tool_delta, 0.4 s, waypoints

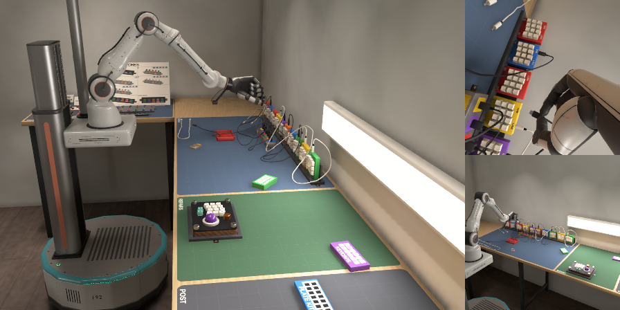R 163 489 2102, 81 42 -40, 47 -6 88, 0, tips 24 53 155, 26 79 156, 9 64 89, -14 61 80, -31 59 72. Base. Camera 659, 0 35 94, 100 -1 0

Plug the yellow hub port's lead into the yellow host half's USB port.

R499511535503475489500t502510494i501494498r499501499l501500500 B500500500
